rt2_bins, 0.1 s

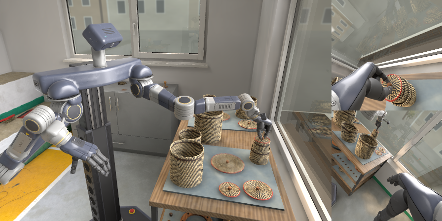R 360 -278 262, 2 3 -100, 71 70 3, 96, tips 15 -12 123, 21 106 124, 4 106 125, -13 107 122, -28 104 102. L 646 540 161, 2 4 -100, -49 -87 -5, 1, tips 15 -36 124, 16 -59 126, 6 -45 63, -10 -43 55, -22 -42 50. Base. Camera 993 -562 752, -63 67 -39, 73 69 -1

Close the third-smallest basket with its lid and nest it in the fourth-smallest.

0 128 128 128 128 128 128 0 128 128 128 128 128 128 128 128 128 128 128 128 128 128 128 128 128 118 128 128 128 254 128 128 128 128 128 128 128 128 128 128 128 128 128 128 128 128 128 128
